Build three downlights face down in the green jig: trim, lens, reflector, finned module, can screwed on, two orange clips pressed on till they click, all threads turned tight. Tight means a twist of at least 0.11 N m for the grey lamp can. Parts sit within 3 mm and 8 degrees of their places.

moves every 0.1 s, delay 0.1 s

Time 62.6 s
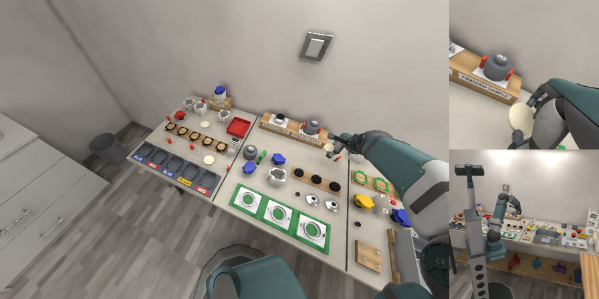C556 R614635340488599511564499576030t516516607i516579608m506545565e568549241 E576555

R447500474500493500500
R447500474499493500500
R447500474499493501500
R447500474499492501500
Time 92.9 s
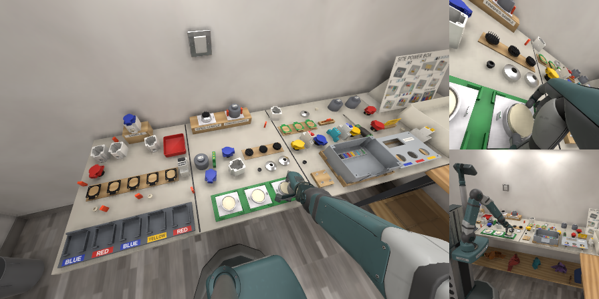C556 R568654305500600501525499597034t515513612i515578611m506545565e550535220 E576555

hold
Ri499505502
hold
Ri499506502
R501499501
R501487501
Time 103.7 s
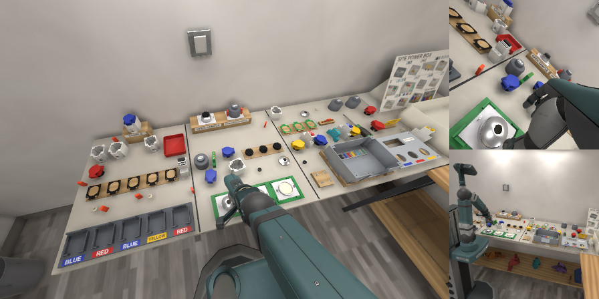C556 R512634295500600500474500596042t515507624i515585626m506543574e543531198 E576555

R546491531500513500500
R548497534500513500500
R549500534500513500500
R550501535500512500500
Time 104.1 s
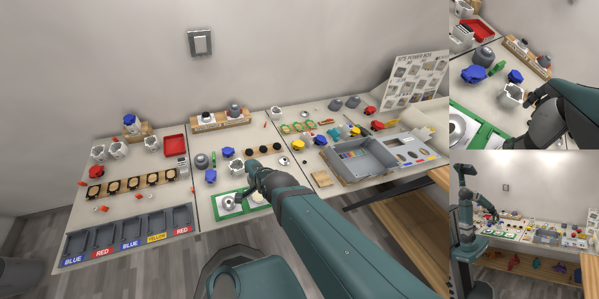C556 R527631306499600500490500599042t515507624i515585626m506544574e542531202 E576555

R550501535500511499500
R550501535500511499500
R550501535501510500500
R550501535501510500500
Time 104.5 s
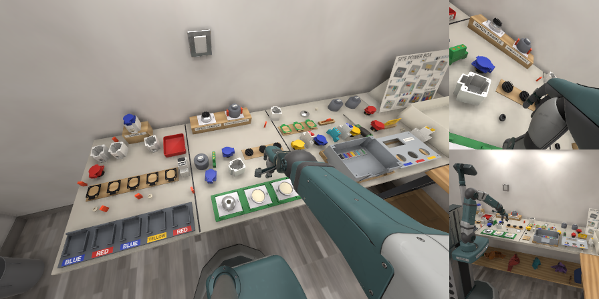C556 R546631320499600499506501600042t515507624i515585626m506544574e544533214 E576555

R550501534501509499500
R549503533500508499500
R546511532500507499500
R540520528501506500500
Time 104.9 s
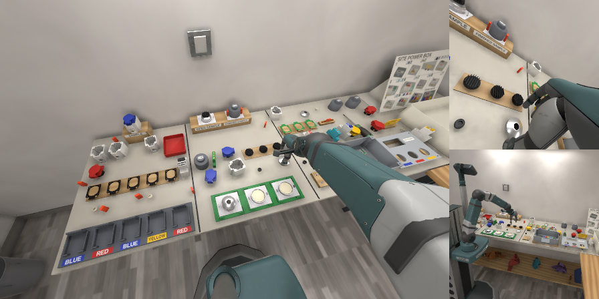C556 R565631334500600499518501598042t515507624i515585626m506544574e549537227 E576555

R527526519501504500500
R515526508501502500500
R506517502
R502508500
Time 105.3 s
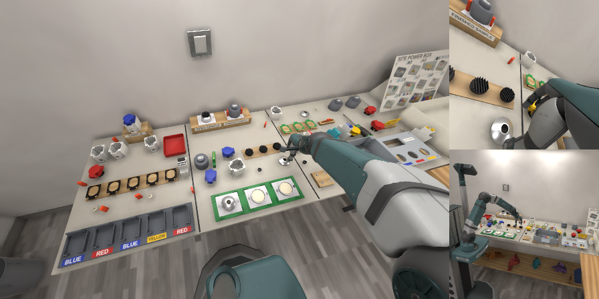C556 R574641341500600499523501597042t515507624i515585626m506544574e553543238 E576555

hold
R500500500500500500500
R500502500
R500512499
R500523498
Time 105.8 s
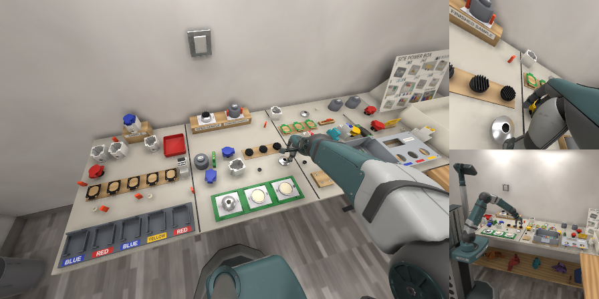C556 R574642341500600500523500597042t515507624i515585626m506544574e554544239 E576555

R500528499
R500526499
R500520499
R500514500
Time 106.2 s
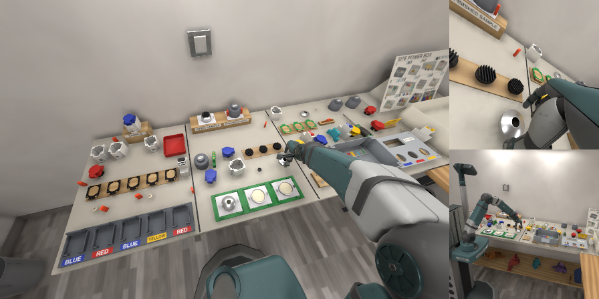C556 R574652341500600500523500597042t515507624i515585626m506544574e555547243 E576555

R500507500
hold
hold
Rt500505500i500495500
hold
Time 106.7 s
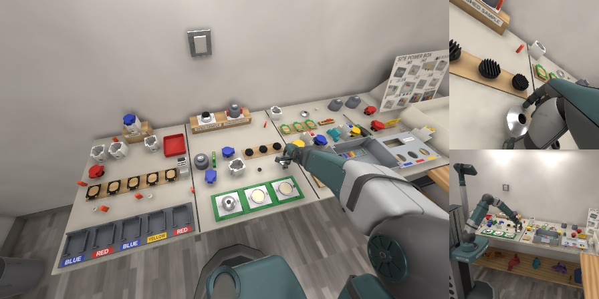C556 R574656341500600500523500597042t515507624i515585626m506544574e555548245 E576555

Rt500505500
Rt500504500i500495500
Rt500504500i500495500
Ri500495500
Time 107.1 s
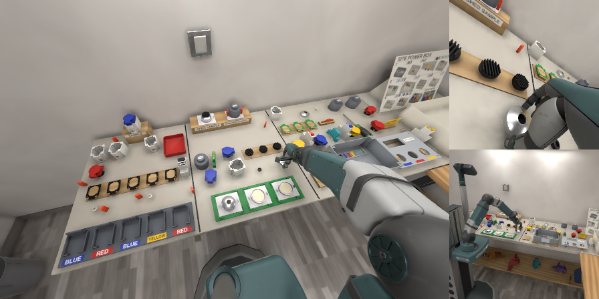C556 R574656341500600500523500597034t515513624i515580626m506544574e555548245 E576555

Rt500499500i500499500
Rt500504500i500496500m500500499
Rt501506499i501494499m500500497
Rt501508499i501493499
Rt500508499i501493499m500500497
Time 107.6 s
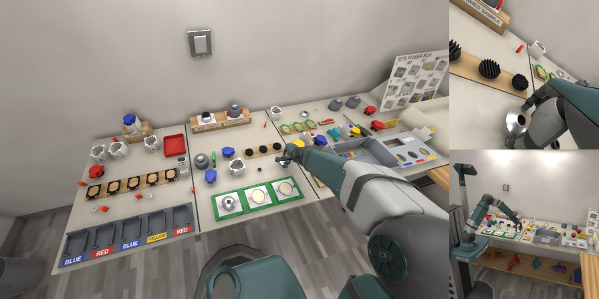C556 R574656341500600500523500597031t515514624i515577625m506544572e555548245 E576555

Rm500500497
Rm500500497
Rm500500497
hold
R500494500t501507500m500500497
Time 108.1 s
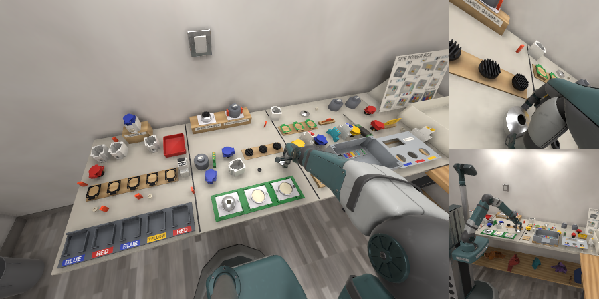C556 R574656341500600500523500597031t515515624i515577625m506544568e555548245 E576555

R500483500
R500469499
R500458499m500501498
R495453494500499500500
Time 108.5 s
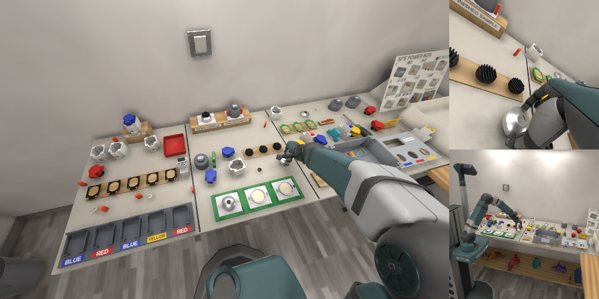C556 R574649341500600500523500597031t515515624i515577625m506544566e554546242 E576555

R486457485500498500500
R477468473500497500500
R470482465500496500500
R465492461499494500500
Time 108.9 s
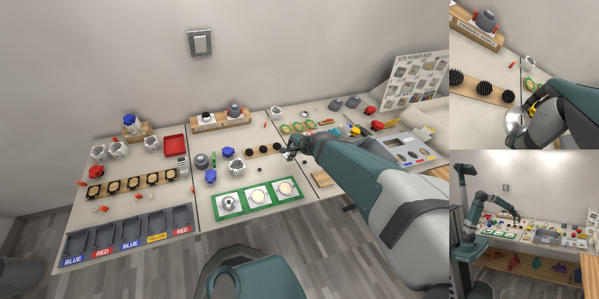C556 R569632335500600500521500598031t515515624i515577625m506545564e551539229 E576555

R463498460499494500500
R463500459499493500500
R463500459500493500500
R463503460499493500500
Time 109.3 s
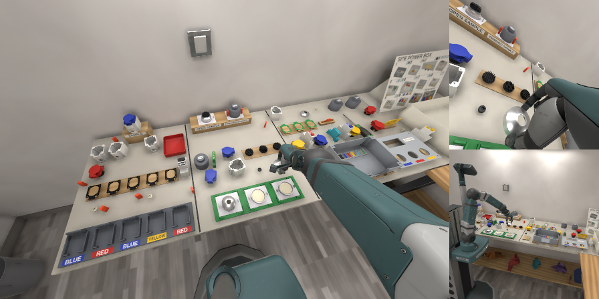C556 R556630319500600500512500599031t515515624i515577625m506545564e546533214 E576555

R463507460499492501500
R467517466499493501500
R474528474500494501500
R483533484499496500500
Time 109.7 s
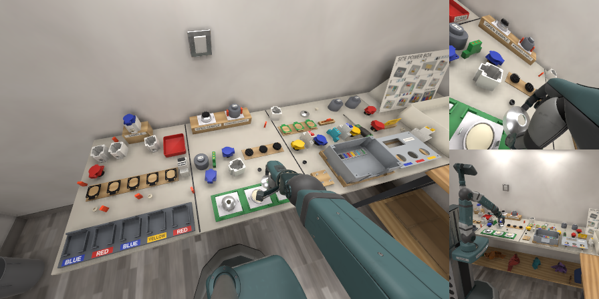C556 R542633303500600500502500600031t515515624i515577625m506545564e544531201 E576555

R490530492
R496520496500499500500
hold
R499502499
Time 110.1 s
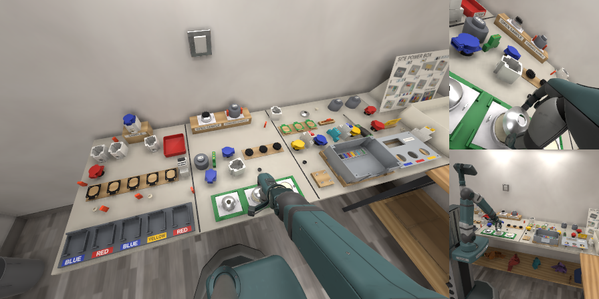C556 R538645298500600500498500600031t515515624i515577625m506545564e543532205 E576555

hold
hold
R500506500
R500512499
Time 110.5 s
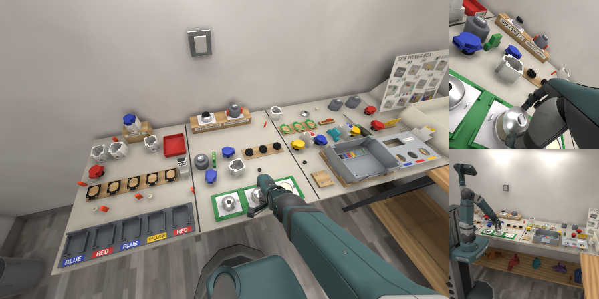C556 R538646298500600500498500600031t515515624i515577625m506545564e543532206 E576555

R499514499
R499510500
R500505499
hold
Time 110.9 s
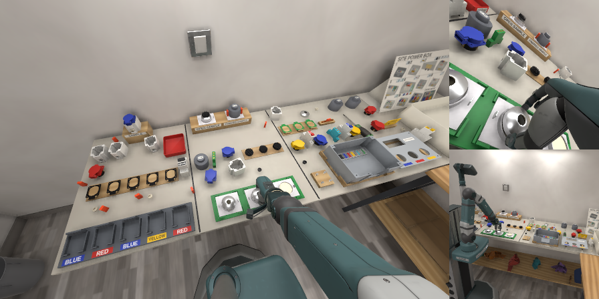C556 R537650298500600500498500600031t515515624i515577625m506545564e543532210 E576555

hold
R500500500
Rt501506499i500495499
Rt500502500i500498500
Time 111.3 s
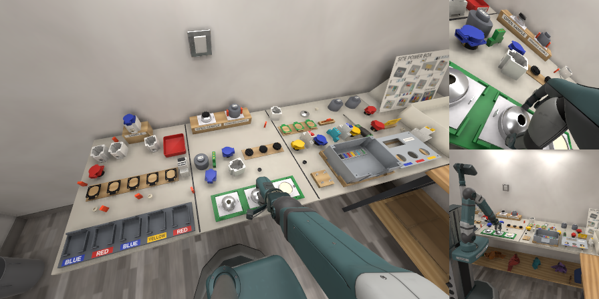C556 R537651298500600500498500600031t515515624i515577625m506545564e543532210 E576555

Rt500499500i500501500
Rt500497500i500503500
Rt500495500i500505500
Rt500493500i500508500m500499504
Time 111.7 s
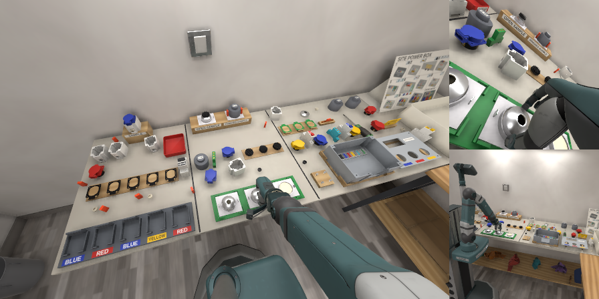C556 R537651298500600500498500600034t515513624i515579625m506545564e543532210 E576555

Rt500496500i500506500m500500506
Ri500503500m500500506
Rm500500506
hold
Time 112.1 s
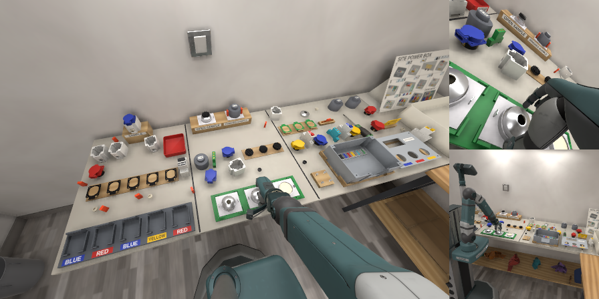C556 R537651298500600500498500600042t515508624i515585625m506544570e543532210 E576555

Rm500499503
hold
hold
R500487502
R500473506
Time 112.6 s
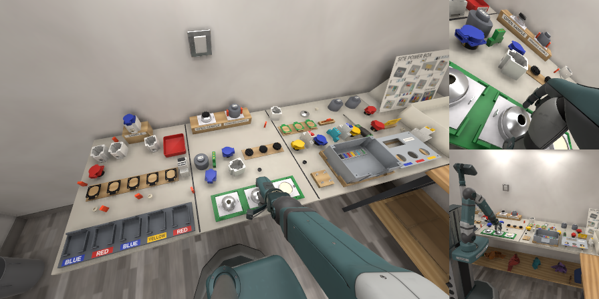C556 R537651298500600500498500600042t515508624i515585625m506543574e543532210 E576555

R500459511500501501500
R500456517500502501500
R500465533500502502500
R499480547500503502500
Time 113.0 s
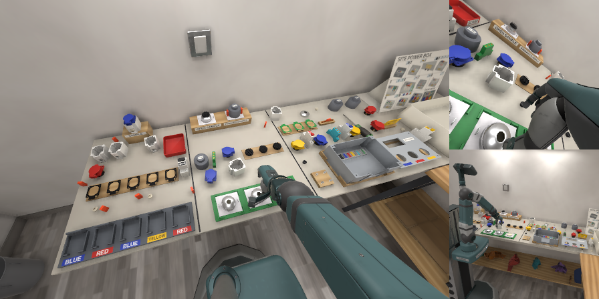C556 R537634303499600500499500600042t515508624i515585625m506543574e543531202 E576555

R499493557499503502500
R499498559500503502500
R499500558501503502500
R499500558501503502500
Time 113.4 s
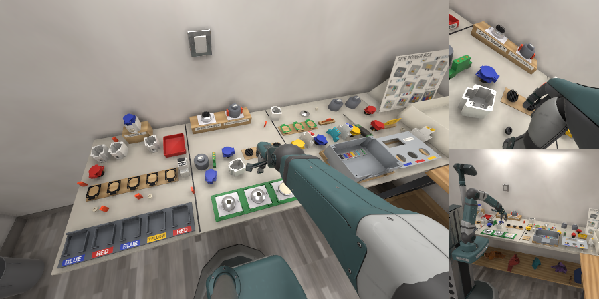C556 R536631326496600499504501600042t515508624i515585625m506543574e543534218 E576555

R499501559501503502500
R499501558501503502500
R500501557501503502500
R500500555502503502500
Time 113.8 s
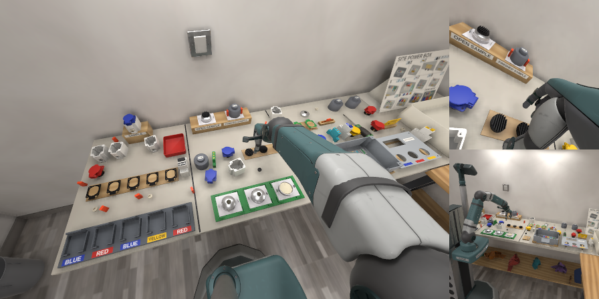C556 R536631350493600499507501600042t515508624i515585625m506543574e543542238 E576555

R500500545
R499500533501502501500
R500500518501501501500
hold
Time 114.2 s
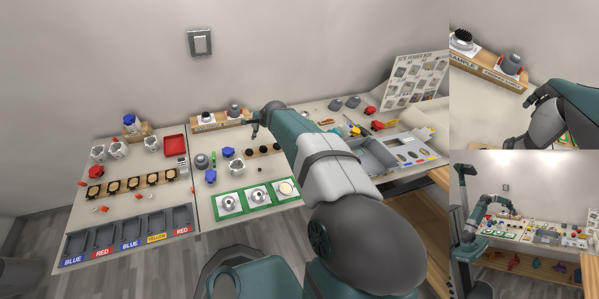C556 R535631366491600500510501599042t515508624i515585625m506543574e542553252 E576555

hold
hold
B502500500
B509500500
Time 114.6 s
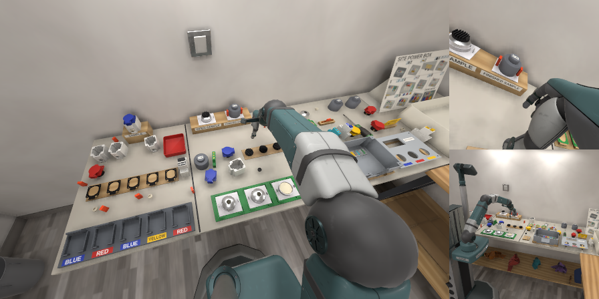C556 R535631367491600501510500599042t515508624i515585625m506543574e543554253 E576555

B519500500
B531500500
B541500500
B549500500
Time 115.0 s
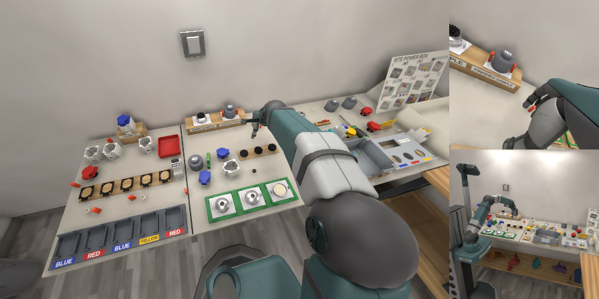C556 R536631367491600501510500599042t515508624i515585625m506543574e541554252 E576555

B556500500
B562500500
B567500500
B571500500
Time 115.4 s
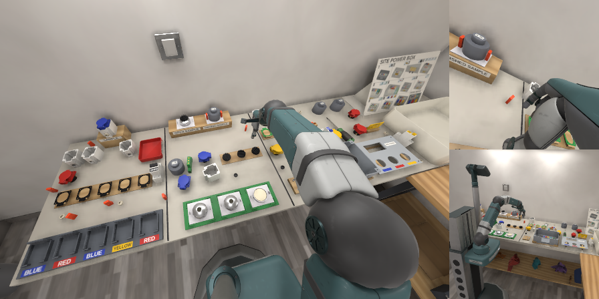C556 R535631367491600501510500599042t515508624i515585625m506543574e539554252 E576555

B573500500
B573500500
B571500500
B568500500
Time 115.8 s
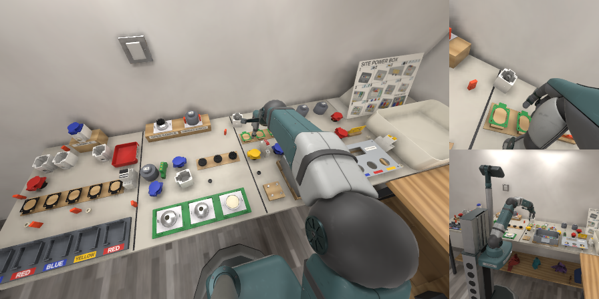C556 R535631367491600501510500599042t515508624i515585625m506543574e539554252 E576555

B562500500
B556500500
B549500500
B541500500
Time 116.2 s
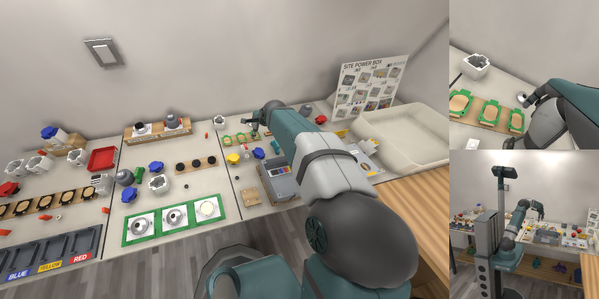C556 R535631367491600501510500599042t515508624i515585625m506543574e540554252 E576555

B531500500
B520500501
B509500501
hold
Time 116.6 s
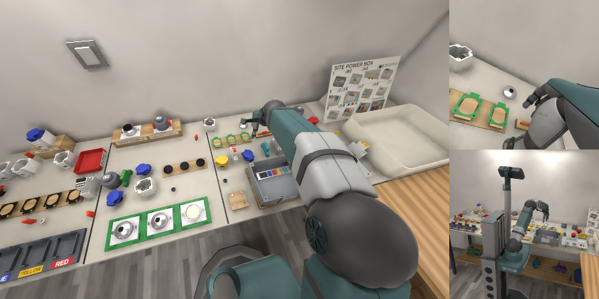C556 R535631367491600501510500599042t515508624i515585625m506543574e541554253 E576555

hold
R496500514 B500500500
R493500529500499500500
R488501545500498500500
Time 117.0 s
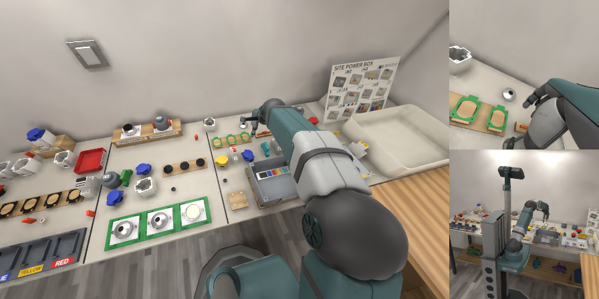C556 R534631371491600501510500599042t515508624i515585625m506543574e542555255 E576555

R487500551500498500500
R488500545501498500500
R491500533
R495498517
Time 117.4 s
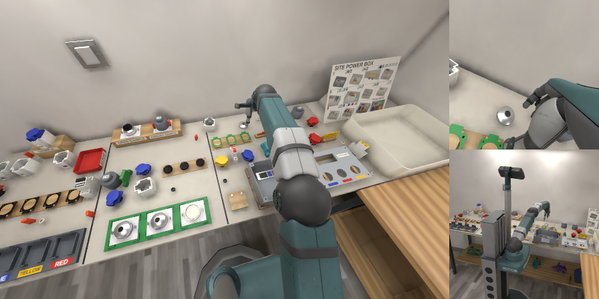C556 R529631389491600500507501600042t515508624i515585625m506543574e540575269 E576555

hold
R500499501
hold
R500501501500501501500
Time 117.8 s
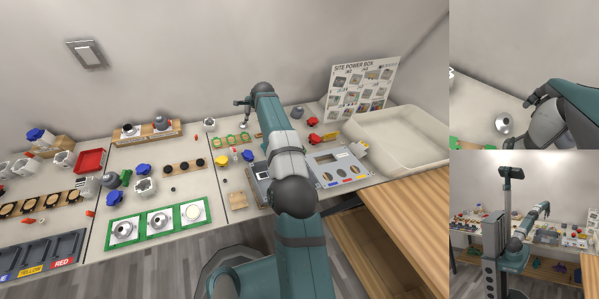C556 R529631392491600501507500600042t515508624i515585625m506543574e539584274 E576555

R501506507500506505500
R502513513501512509500
R503519516502515512500
R503520514503516512500
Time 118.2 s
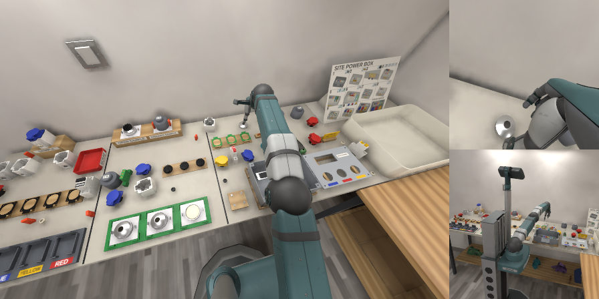C556 R529635395483598503518500598042t515508624i515585625m506543574e540589276 E576555

R503521510504516512500
R503525507505514511500
R502530504504509507500
R501534501
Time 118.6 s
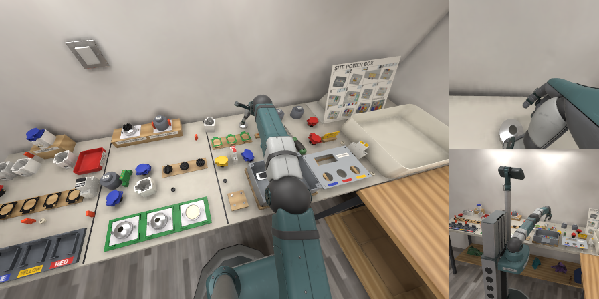C556 R529644400469594513538500592042t515508624i515585625m506543574e541591277 E576555

R500530500
R500522500
R500511500
R500504500500500500500
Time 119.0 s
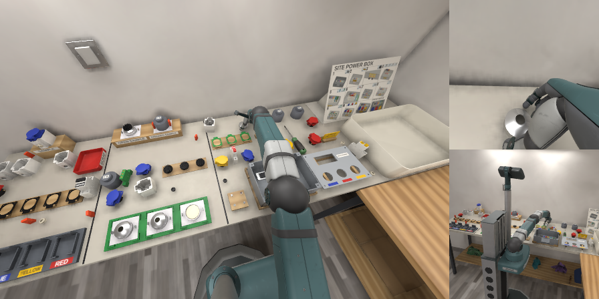C556 R529655400468594514539500592042t515508624i515585625m506543574e541593277 E576555

hold
Rt500504500i500495500
hold
Rt500504500i500495500
Rt500504500i500495500
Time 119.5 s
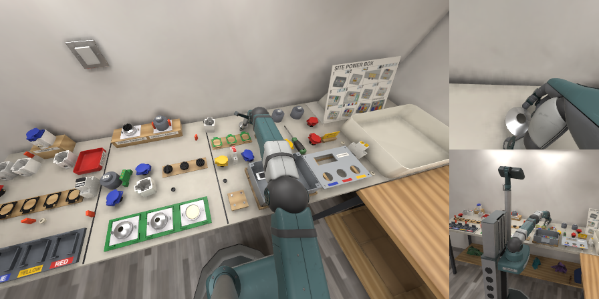C556 R529656400468594514539500592037t515510624i515582625m506543574e541594277 E576555

Ri500495500
Rt500503500i500495500
Rt500499500i500499500
Rt500504500i500496500m500500499
Rt501507499i501494499m500500497
hold
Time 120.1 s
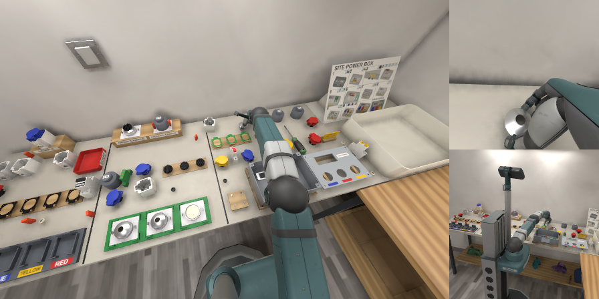C556 R529656400468594514539500592032t515513625i515577626m506543573e541594277 E576555

Rt500508499i500493499m500500497
Ri500493499m500500497
Rm500500497
R501497500m500500497
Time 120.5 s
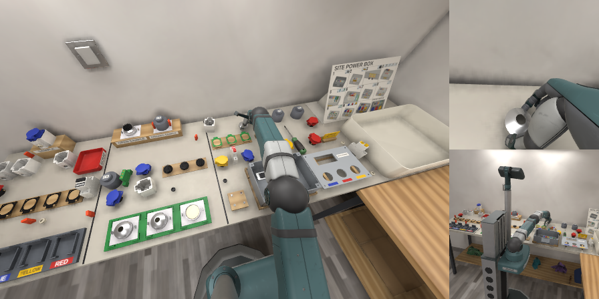C556 R529656400468594514539500592031t515514624i515576625m507543569e541594277 E576555

R501485500
R500470499m500500497
R500456497
R502449494
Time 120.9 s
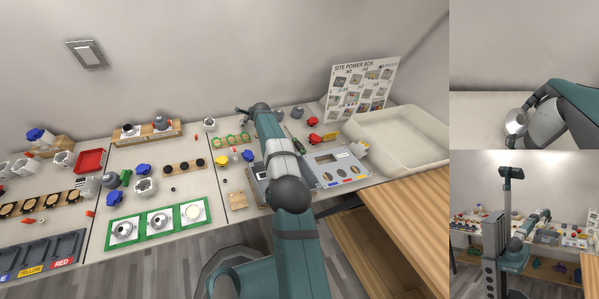C556 R529648400468594514539500592031t515514624i515576625m507543566e541592277 E576555

R508455482500501500500m500501499
R513467468500502500500
R517481455500503500500
R521491448499503500500
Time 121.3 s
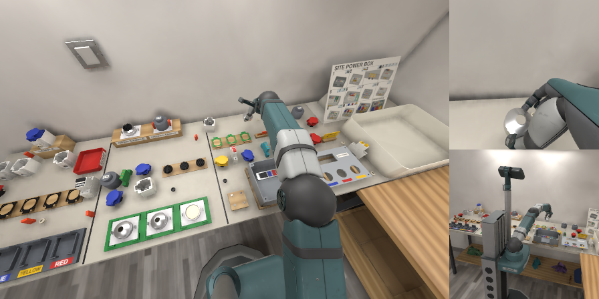C556 R534631389468593516542499591031t515514624i515576625m507544565e543568266 E576555

R523499445499503500500
R522501444499503500500
R522501444499504500500
R523501444499504500500
